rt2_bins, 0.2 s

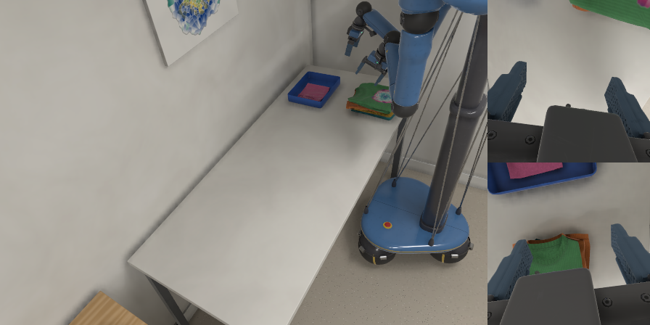R 502 -273 1083, 24 1 -97, 2 -100 0, 94. L 323 -34 1086, 44 1 -90, -90 -1 -44, 94. Base. Camera -203 1509 2086, 50 -54 -68, -81 -56 -16

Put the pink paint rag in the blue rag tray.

1 128 128 128 128 128 128 0 128 128 128 128 128 128 0 128 128 128
